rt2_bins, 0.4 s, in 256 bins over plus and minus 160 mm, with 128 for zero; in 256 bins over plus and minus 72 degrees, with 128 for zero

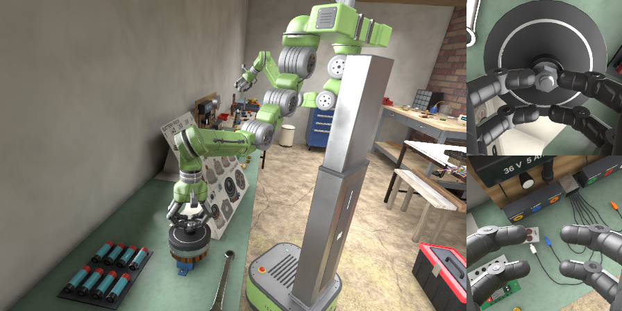R 665 -80 399, 61 11 -78, 19 -98 1, 27, tips 18 -21 131, 18 21 130, -18 21 131, -18 -22 131. L 17 725 111, 0 1 -100, 48 88 1, 16, tips 18 17 131, 18 -15 131, -18 -12 130, -18 12 130. Base. Camera -476 1059 564, 66 -66 -36, -68 -73 8

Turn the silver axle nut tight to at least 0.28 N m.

0 128 128 128 128 128 128 201 128 128 128 128 128 128 128 128 128 128 128 128 119 122 128 128 129 42 253 128 128 128 128 129 128 128 128 127 128 128 127 128 128 128
